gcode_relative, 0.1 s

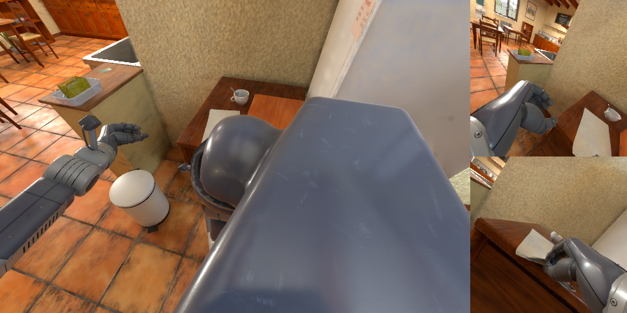R 267 -550 15, 12 -57 -82, 17 -80 58, 0, tips 15 46 123, 20 60 124, 5 56 127, -13 52 121, -27 54 109. L 456 -397 203, -29 -81 -50, -92 38 -7, 22, tips 15 -28 125, 21 -66 125, 4 -65 125, -12 -66 122, -27 -68 109. Camera 53 -76 578, 17 -62 -76, -96 -27 0

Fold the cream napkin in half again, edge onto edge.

T2 G91 G1 X0.0 Y0.0 Z0.0 A0.0 B0.0 C0.0 S22.2
